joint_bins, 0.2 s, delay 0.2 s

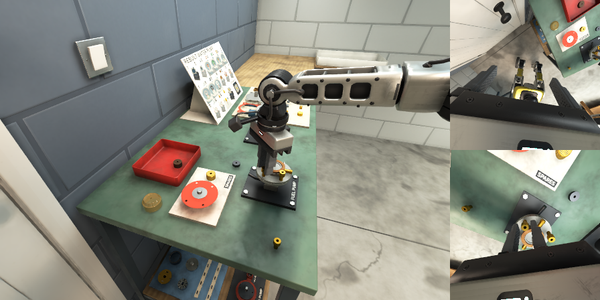R joints 105 59 -112 98 -84 80 -50, 454 -309 103, 0 0 -100, 100 -4 0, 24. L joints 156 22 -124 77 -33 104 -137, 380 136 457, 0 0 -100, 0 -100 0, 110. Torso joints 431. Base. Head -25 36. Camera 119 -37 459, 73 -34 -59, -42 -91 0

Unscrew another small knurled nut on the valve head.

134 127 120 128 131 125 219 56 128 128 128 128 128 128 128 255 128 128 128 128 128 128
